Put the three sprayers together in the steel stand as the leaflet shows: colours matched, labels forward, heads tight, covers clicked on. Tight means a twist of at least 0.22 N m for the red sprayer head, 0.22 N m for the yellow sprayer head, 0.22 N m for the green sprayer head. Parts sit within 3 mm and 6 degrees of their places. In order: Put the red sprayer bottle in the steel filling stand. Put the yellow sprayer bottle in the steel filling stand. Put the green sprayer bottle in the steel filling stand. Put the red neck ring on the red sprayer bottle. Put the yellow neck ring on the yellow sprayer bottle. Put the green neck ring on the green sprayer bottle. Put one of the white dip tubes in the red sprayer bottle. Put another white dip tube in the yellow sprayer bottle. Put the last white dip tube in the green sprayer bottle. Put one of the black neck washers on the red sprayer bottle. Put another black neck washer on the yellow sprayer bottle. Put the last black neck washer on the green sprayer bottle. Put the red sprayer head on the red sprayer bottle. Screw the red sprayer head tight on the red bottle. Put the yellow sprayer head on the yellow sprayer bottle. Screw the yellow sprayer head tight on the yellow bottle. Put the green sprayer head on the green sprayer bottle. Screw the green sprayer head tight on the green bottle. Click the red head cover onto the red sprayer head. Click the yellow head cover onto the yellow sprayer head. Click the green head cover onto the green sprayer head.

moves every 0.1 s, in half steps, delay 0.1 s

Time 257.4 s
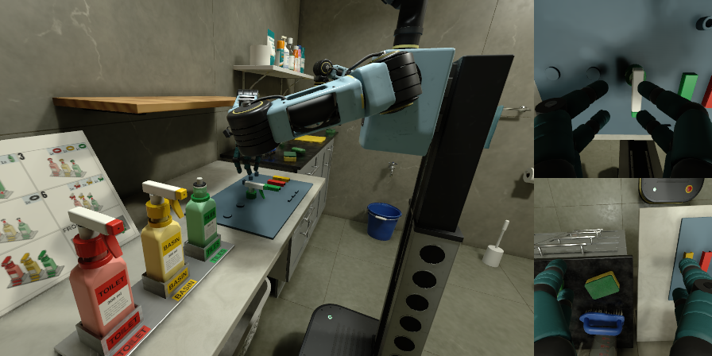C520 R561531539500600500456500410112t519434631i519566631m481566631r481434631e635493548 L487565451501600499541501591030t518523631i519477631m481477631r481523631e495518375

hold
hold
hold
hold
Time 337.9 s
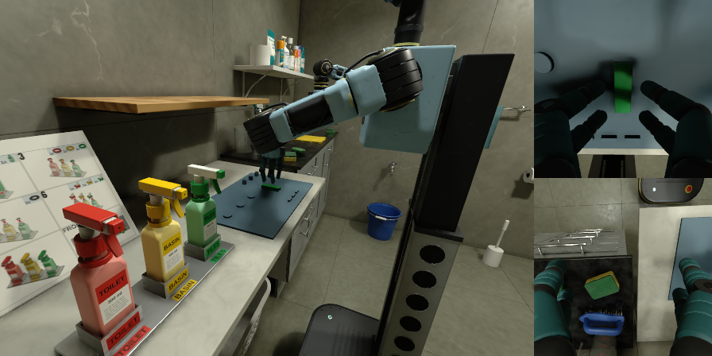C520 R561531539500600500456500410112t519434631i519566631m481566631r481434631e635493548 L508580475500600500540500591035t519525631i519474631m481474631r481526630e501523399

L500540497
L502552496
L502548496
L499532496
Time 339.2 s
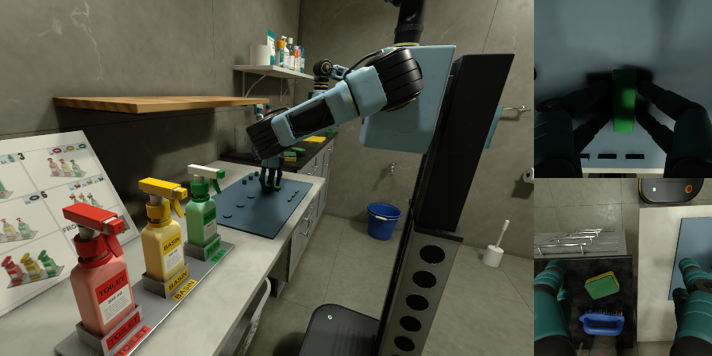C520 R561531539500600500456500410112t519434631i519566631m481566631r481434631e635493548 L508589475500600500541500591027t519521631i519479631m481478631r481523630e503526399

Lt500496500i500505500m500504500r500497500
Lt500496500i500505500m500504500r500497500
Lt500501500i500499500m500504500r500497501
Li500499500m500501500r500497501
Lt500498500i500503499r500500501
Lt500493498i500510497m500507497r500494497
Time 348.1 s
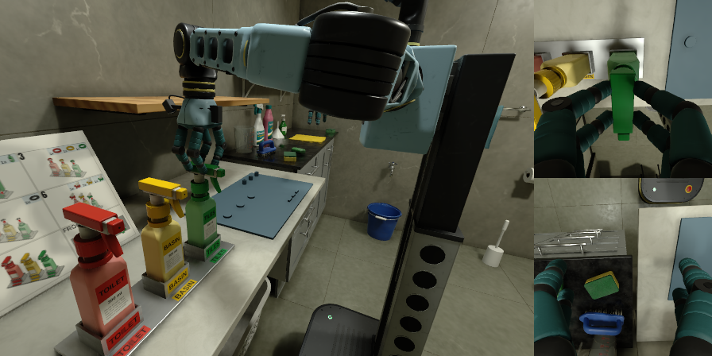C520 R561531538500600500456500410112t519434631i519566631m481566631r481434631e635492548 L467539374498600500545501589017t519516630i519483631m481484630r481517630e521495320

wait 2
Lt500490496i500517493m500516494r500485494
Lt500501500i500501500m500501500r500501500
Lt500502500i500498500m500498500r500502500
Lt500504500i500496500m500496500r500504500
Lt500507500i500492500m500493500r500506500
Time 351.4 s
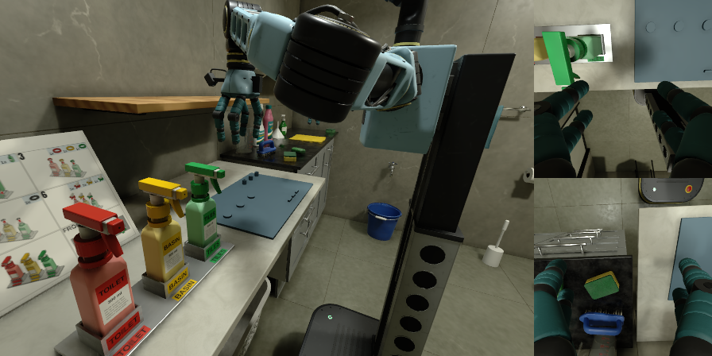C520 R561531539500600500456500410112t519434631i519566631m481566631r481434631e635492548 L485524391497600500545501589070t518543631i519457631m481457631r481543631e515495324

hold
hold
hold
hold
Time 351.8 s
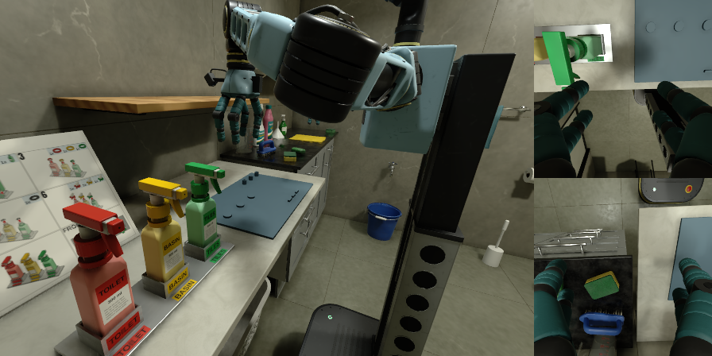C520 R561531539500600500456500410112t519434631i519566631m481566631r481434631e635492548 L485524391497600500545501589070t518543631i519457631m481457631r481543631e515495324

done
